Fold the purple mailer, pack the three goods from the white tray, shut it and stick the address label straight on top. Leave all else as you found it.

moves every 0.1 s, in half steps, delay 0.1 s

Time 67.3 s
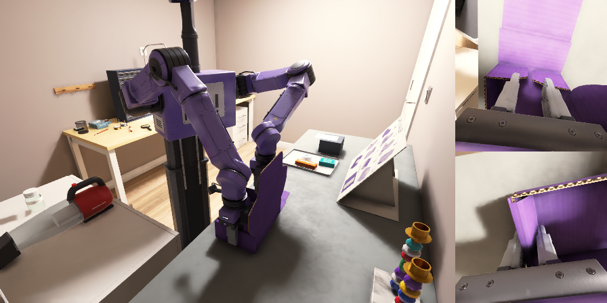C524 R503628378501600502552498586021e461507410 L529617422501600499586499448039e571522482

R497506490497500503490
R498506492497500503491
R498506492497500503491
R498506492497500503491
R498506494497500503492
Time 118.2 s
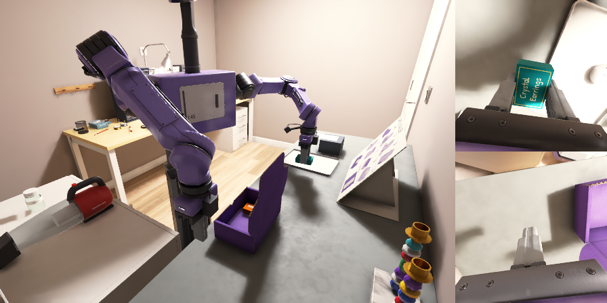C524 R481600353500600501552499585000e426500396 L582615480500600498550502586048e579543564

L392480424
L393476419e517390358
L396474415498502501500e506416357
L398472414e495434360
L399472412e486446365
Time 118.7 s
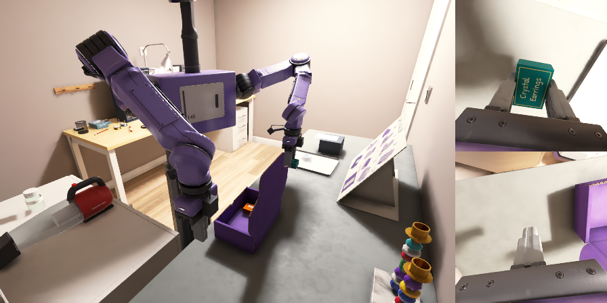C524 R481600352500600501552499585000e426500396 L561611465500600499550501586048e585516538

L401470411499502502500e474452368
L402470409e465460373
L404470408e458466377
L406472406e451474383
L407474403e446482386
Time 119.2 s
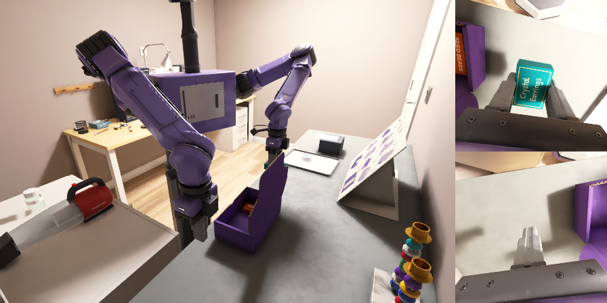C524 R481600352500600501552499585000e426500396 L542605447500600499551501586048e580506511

L412480398e443492389
L415486395e439502392
L422494389e436512395
L429500385498502501500e433524400
L436508381e432534404
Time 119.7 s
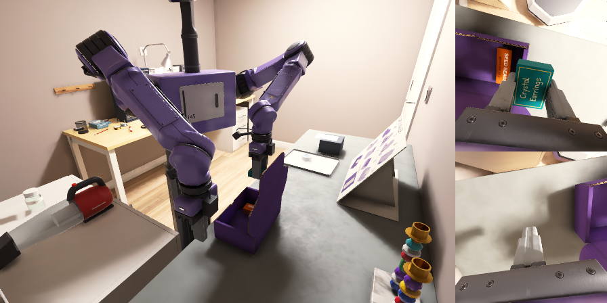C524 R481600352500600501552499585000e426500396 L525602426500600499551501586048e569505489

L442514379e431544409
L446518378e429552414
L450520377e424560419
L452522376e417568423
L455522382
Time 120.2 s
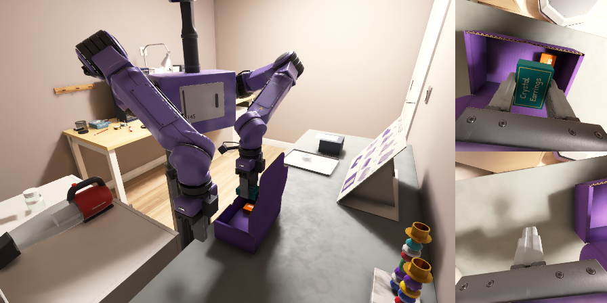C524 R481600352500600501552499585000e426500396 L514605402500600499552501585048e555514470

L466516414
L480508451
hold
hold
hold
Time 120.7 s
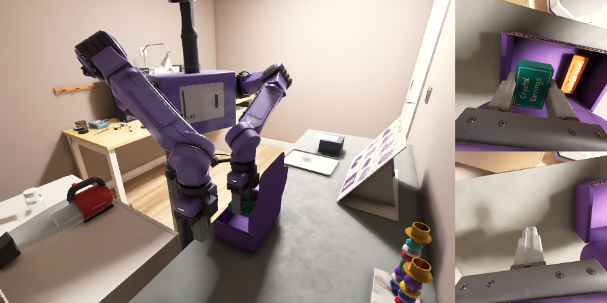C524 R481600352500600501552499585000e426500396 L508607389500600498552502585048e543523461

R500500500
hold
hold
L499500498
hold
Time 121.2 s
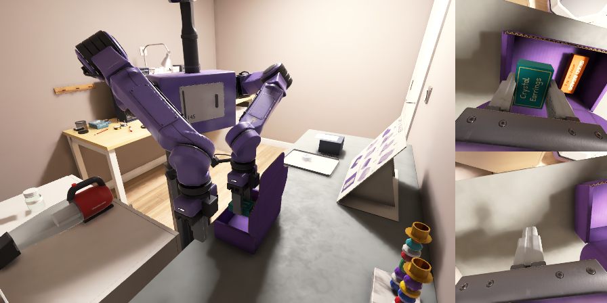C524 R481600352500600501552499585000e426500396 L508607389500600498552502585048e543523461

L499500498
hold
hold
hold
hold
L499524502
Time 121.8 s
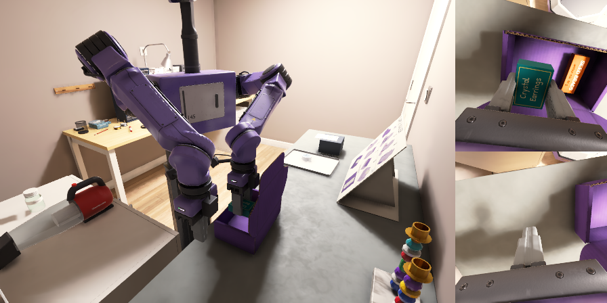C524 R481600352500600501552499585000e426500396 L508607388500600498552502585048e542523461

L497550503
L496572501
L498578499e491548490
L499580498e491554490
L500576500
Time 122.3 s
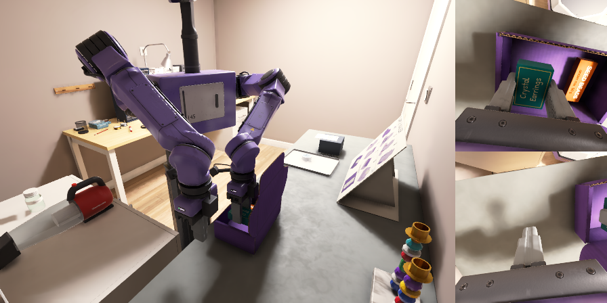C524 R481600352500600501552499585000e426500396 L508617389500600498552502585048e541528459

L500566500
L500550500
L500530500
L500514500500500500510
hold
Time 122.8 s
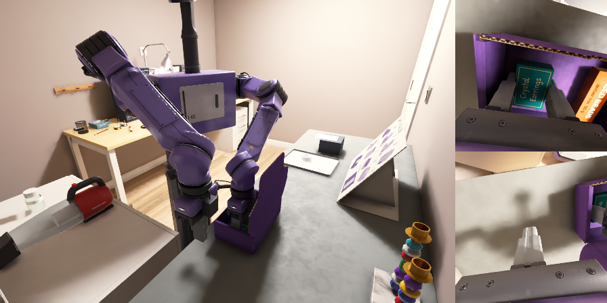C524 R481600352500600501552499585000e426500396 L508629388500600498552502585048e539537458

hold
hold
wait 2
L501494502
L501468502
L501436502
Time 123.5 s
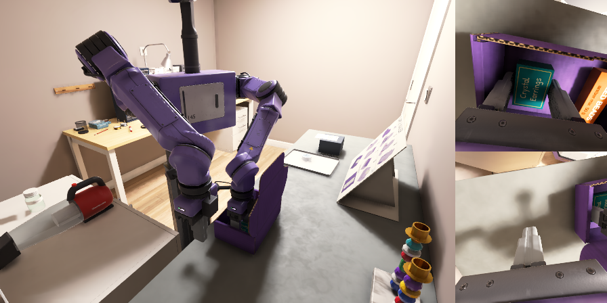C524 R481600352500600501552499585000e426500396 L508629389499600498552502585058e539537458

L501408502e520444511
L503400510
L507414542500506500500
L511432578500514500500
L518448609500526500500e576420558
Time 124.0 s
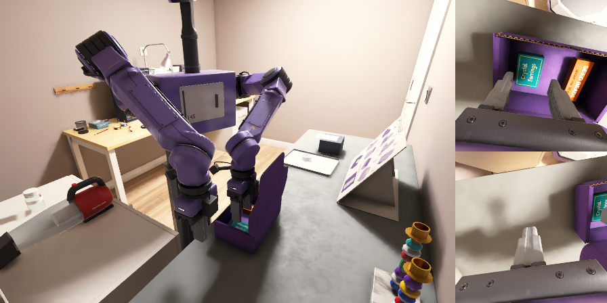C524 R481600352500600501552499585000e426500396 L508613392500600498553502584058e543526460

L521454623502532499500e581430569
L531462626502536499500e583444575
L541468626502538499500e582456581
L554478622502538499500e583464589
L567486616502540499500e582478596
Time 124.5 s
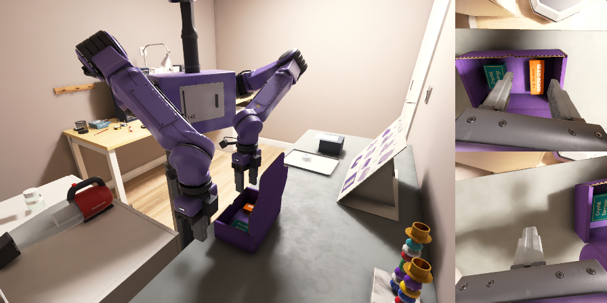C524 R481600352500600501552499585000e426500396 L514604415500600497571502570058e559512474

L578496611502540499500e581492600
L587504605502540499503e579504605
L590508602504538499500e574512610
L593512599504538499500e567520616
L595512596502538499500e562528626
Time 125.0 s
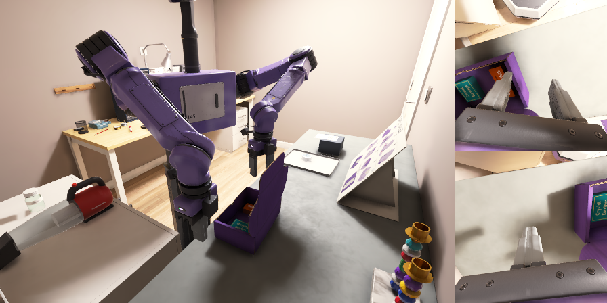C524 R481600352500600501552499585000e426500396 L530604437499600497587502549061e575509495

L597514596502538499500e553534633
L597514598501538498500e542540640
L597514598501538498503e532548647
L597514596501538498500e521560652
L597514596501538498500
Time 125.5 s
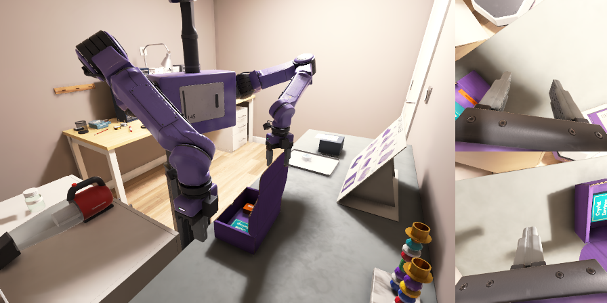C524 R481600352500600501552499585000e426500396 L550606456499600497597502524064e586516522

L595516598501540498500
L592518601501540498500
L588518602502540499500
L586520603502538499504
L583522606502538499500
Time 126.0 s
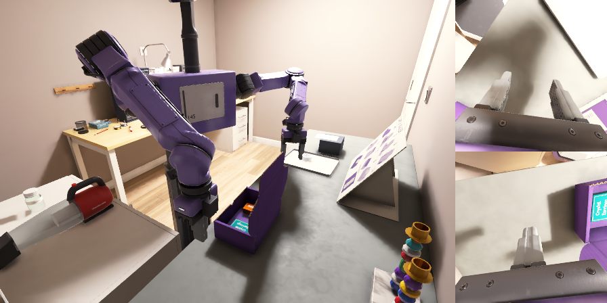C524 R481600352500600501552499585000e426500396 L569609475499600497600501497066e584533554

L582526608501538498500
L580526611503538497500
L577528614503538497500
L575528614503538497500
L575530614503538497504
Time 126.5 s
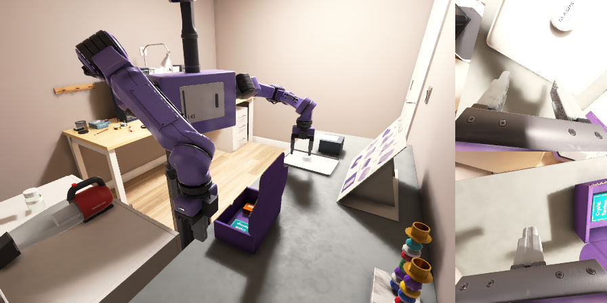C524 R481600352500600501552499585000e426500396 L585613496499600497596500471068e566555578

L575528614501538498500
L569528610502536499500e429540530
L552520583502526499500e451530518
hold
hold
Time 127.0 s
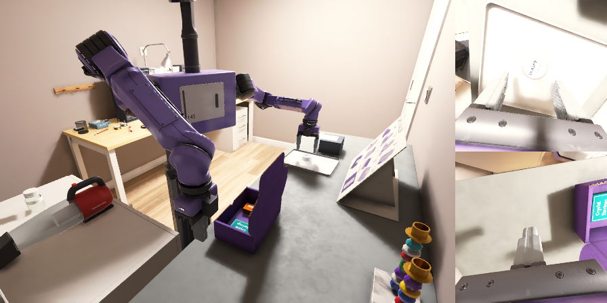C524 R481600353500600501552499585000e426500396 L598618516499600497586500449072e551565586

hold
hold
hold
hold
hold
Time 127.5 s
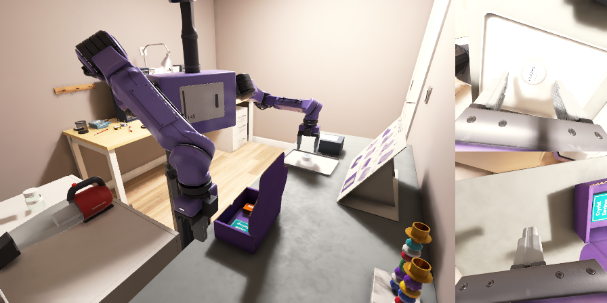C524 R481600352500600501552499585000e426500396 L599618517499600498586500448072e549565586

hold
L504518499
L506536498
L506560498
L503570497e495522491
L501556498
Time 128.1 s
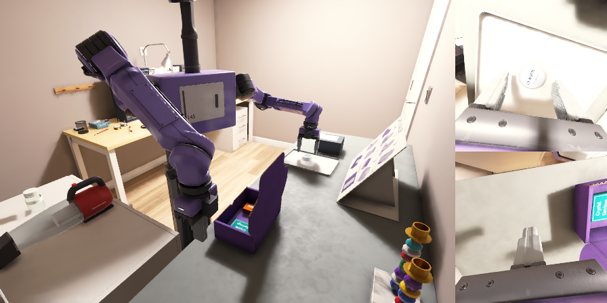C524 R481600352500600501552499585000e426500396 L600623517499600498586500448072e550566586

L499532498
hold
hold
hold
L500500500500502500466
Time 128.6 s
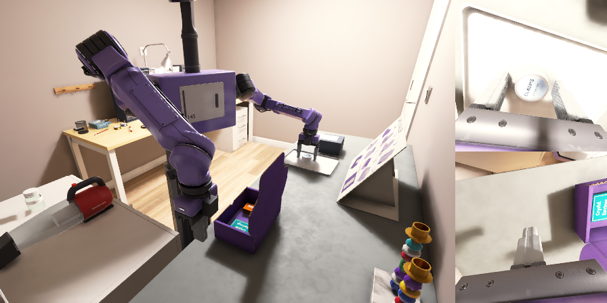C524 R481600352500600501552499585000e426500396 L600630517499600498586500448072e549569585

hold
hold
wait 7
L499498502
hold
hold
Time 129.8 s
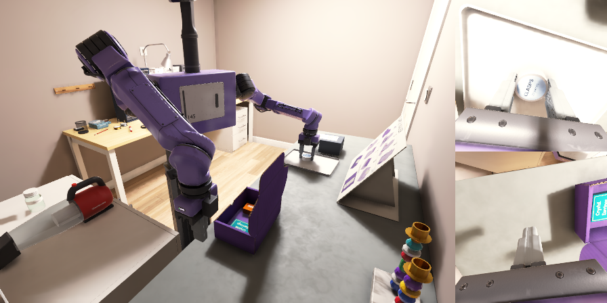C524 R481600352500600501552499585000e426500396 L600630517499600498585500448048e549568585

hold
hold
L493464489
L481432476e516478504
L459422449e531470498
L438438424e546468487
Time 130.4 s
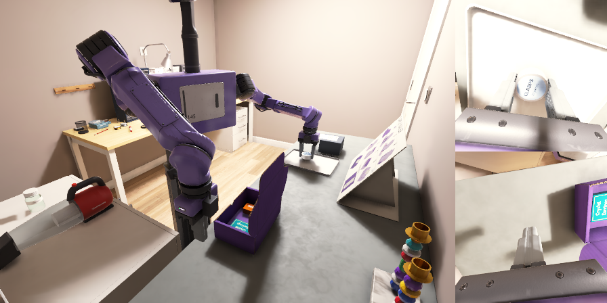C524 R481600352500600501552499585000e426500396 L599626516499600498585499448048e550567585

L422462403e563462474
L416478397e576456460
L415486393e588446449
L415488393e598430434
L413488393e607406413
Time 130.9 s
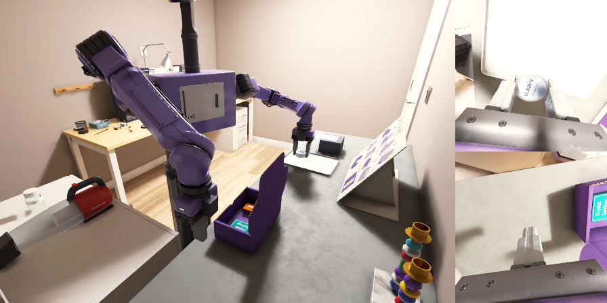C524 R481600352500600501552499585000e426500396 L585617498500600499585500448048e562559580

L413488393
L413486395
L414486397498498501500e578338331
L412482398e549362325
L406482399e525394325
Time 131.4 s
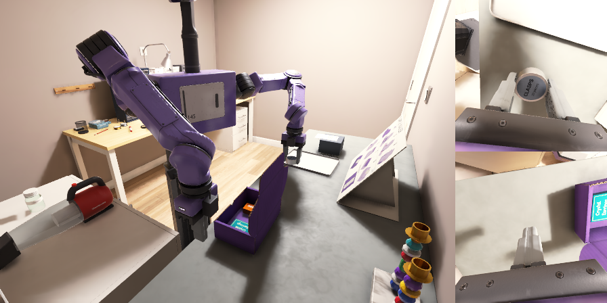C524 R481600352500600501552499585000e426500396 L567614477500600499585499448048e584532555

L404478400e503418331
L404474400e490436343
L402472400e478448353
L401470403e468460361
L401470403e458466368
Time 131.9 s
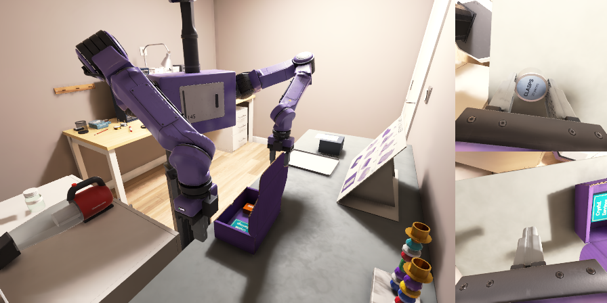C524 R481600352500600501552499585000e426500396 L549610457500600499586499448048e585514521

L403468402e452472376
L408472399e444480380
L411476394e440490386
L419484387e437502391
L426492381e434514396
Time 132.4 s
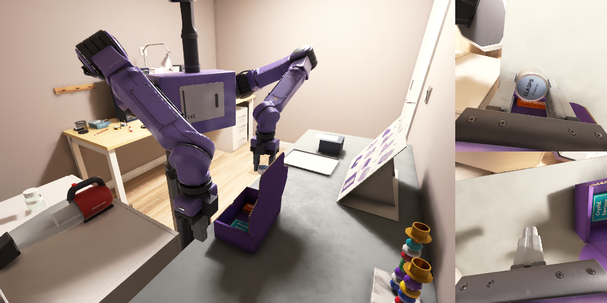C524 R481600352500600501552499585000e426500396 L530605438500600499586499448048e575508496

L439502376e433528400
L450512371e433540406
L460520368e433550413
L468522374e433554421
L479516408
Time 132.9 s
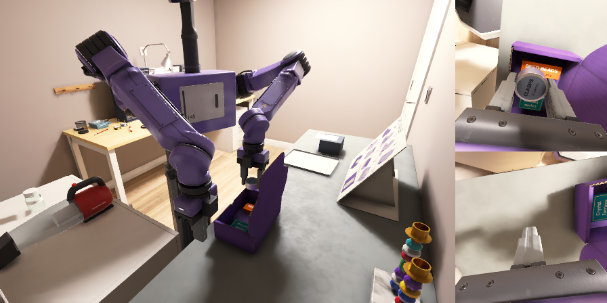C524 R481600352500600501552499585000e426500396 L518605413499600499586500448048e562514475

L488510447
L497502480
hold
hold
hold
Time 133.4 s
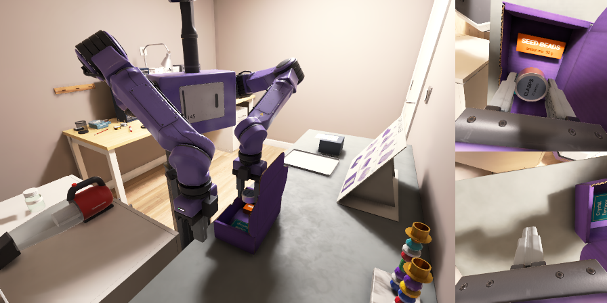C524 R481600352500600501552499585000e426500396 L514608402499600498586500448048e555519468

hold
L501500498
L501500498
hold
hold
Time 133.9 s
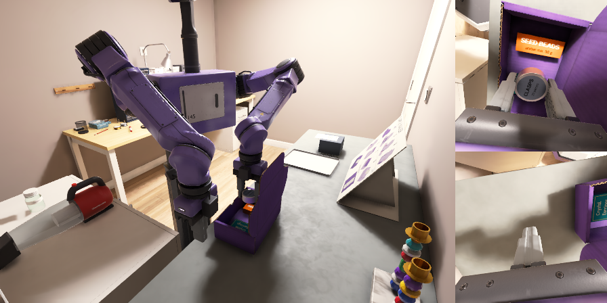C524 R481600352500600501552499585000e426500396 L515608401499600498586500448048e555519468

hold
R503466503507500494500 L498524499
R505434505516500489500 L496550499
R508404506523500485500 L496572499
R507396509527500484500e454494500 L496578499e491548484
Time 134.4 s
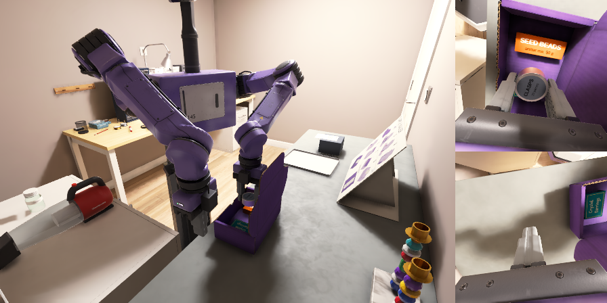C524 R482594353503600505552494585000e424499396 L514612401499600498586500448048e555521468

R507394511527500484500e460498498 L498578499e492550486
R509392510527500484500 L500576500e495550489
R509392510527500484500 L500564500
R507398509527500484500 L500550500
R506426507520500488500 L498530501
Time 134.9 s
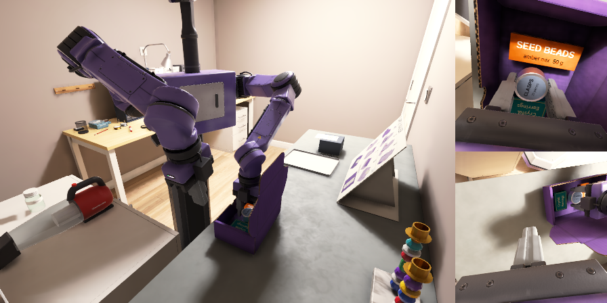C524 R483573355514596523551473582000e416498396 L514627401499600498586500448048e553530465

L500514500500500500510
R501486502
R501496502
hold
hold
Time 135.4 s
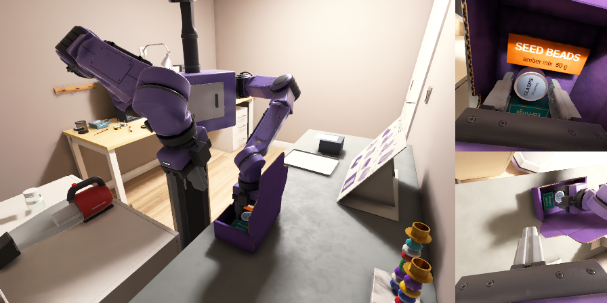C524 R484566355518594530549466580000e415497397 L514630401499600498586500448058e552533464

hold
R500500500 L500494500
L500468500
L501436502
L501410502
R505500505 L501402504e514442519
R534498520 L502420506e513458517
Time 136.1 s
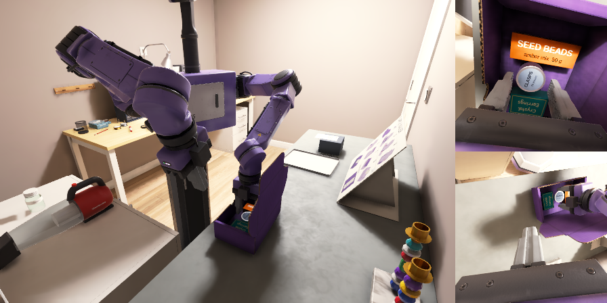C524 R484566355518594530549465580000e415497397 L514622401499600498586500448058e553527465

R569498539 L504446507
R598496554 L505468511501490502500
R610496561 L508476512499480504497
R611496563 L509482516498466509500
R609498565 L509486518499460511495
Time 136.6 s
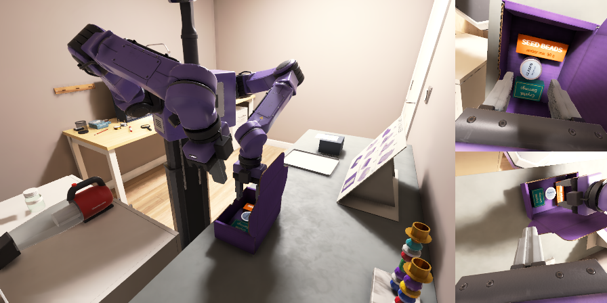C524 R496565362517594530549466580000e423496398 L515610402499600498588500452055e556520469

R604500571 L510490520499456511500
R602500576 L512494520499454511495e525484524
R599502581 L512496522499452511500
R592502578 L513498523497452511494
R566502559 L513500523497454511500
